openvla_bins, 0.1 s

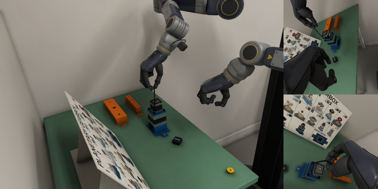R 44 -32 889, 9 88 48, -95 21 -22, 3, tips 15 38 123, 23 56 125, 6 56 124, -10 40 60, -21 40 54. L 248 41 797, 9 88 47, 87 16 -46, 7, tips 17 -32 106, 18 -63 108, 7 -43 74, -10 -40 66, -21 -39 59. Base. Camera 607, -9 -88 -47

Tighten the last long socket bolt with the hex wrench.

128 128 128 125 102 114 12 128 127 128 128 128 128 128 129 129 128 128 129 128 128 128 128 128 128 128 128 128 18 128 128 128 128 128 128 128 128 128 128 128 128 128 128 128 128 128 128
